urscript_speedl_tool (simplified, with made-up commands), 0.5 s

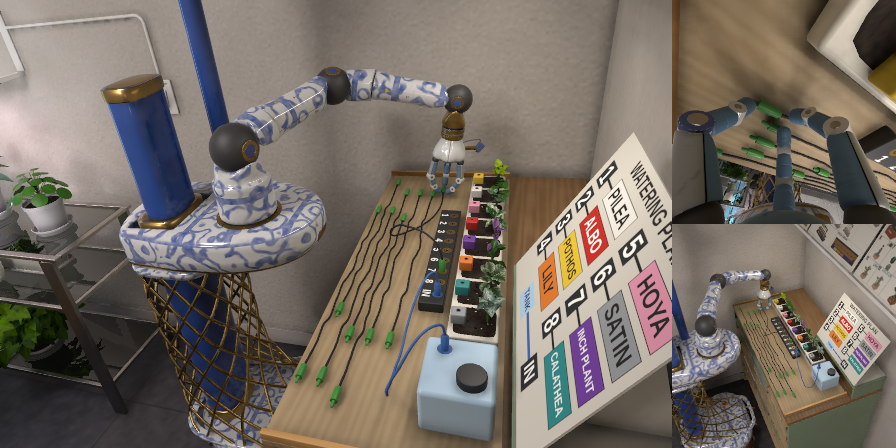R 235 624 1235, -15 99 0, -26 -4 -96, 34, tips 0 -45 146, 14 8 147, -13 8 147. Base. Camera 661, -6 50 87, 99 11 0

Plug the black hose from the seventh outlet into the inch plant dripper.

speedl(in_tool([0.001, 0.000, 0.009, 0.00, 0.00, 0.00]), a=5)
rq_move(193)
set_thumb([0.000, 0.000, 0.000])
set_index([0.000, 0.000, 0.000])
set_middle([0.000, 0.000, 0.000])
set_base([0.000, 0.000, 0.000])
